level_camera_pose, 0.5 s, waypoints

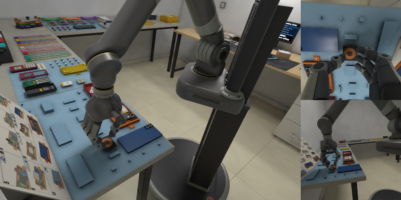R -111 482 464, -1 100 -1, -79 -1 -62, 29, tips 0 -28 176, 30 25 178, 0 25 178, -30 25 178. Base. Camera 534, 6 56 83, 99 -10 0
R472620366499600499421499438029t500500500i500500500m500500500r500500500 B500500500

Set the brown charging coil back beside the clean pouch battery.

R472621366500600500421499438030i500501500m500501501r500501500
